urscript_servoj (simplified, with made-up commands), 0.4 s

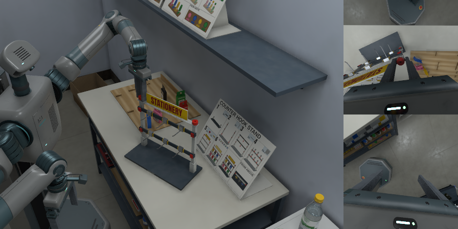R joints 102 83 -78 137 -71 105 -123, 353 -409 1014, 0 0 -100, 0 -100 0, 128. L joints 131 50 -111 118 -63 88 107, 486 261 1083, 0 0 -100, -70 72 0, 34. Torso joints 636. Base. Camera 800 -1083 1999, -10 80 -60, 99 12 0
right: servoj([1.7832, 1.4518, -1.3545, 2.3972, -1.2316, 1.8364, -2.1470])
right: rq_move(0)
left: servoj([2.2858, 0.8757, -1.9422, 2.0650, -1.0910, 1.5386, 1.8677])
left: rq_move(187)
set_torso([0.636])
set_base([0.000, 0.000, 0.0000])

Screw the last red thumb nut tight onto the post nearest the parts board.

right: servoj([1.7824, 1.4523, -1.3552, 2.3976, -1.2329, 1.8353, -2.1474])
left: servoj([2.3844, 0.8436, -2.0792, 2.0650, -1.0550, 1.4614, 2.6824])
set_base([0.000, 0.000, 0.0001])
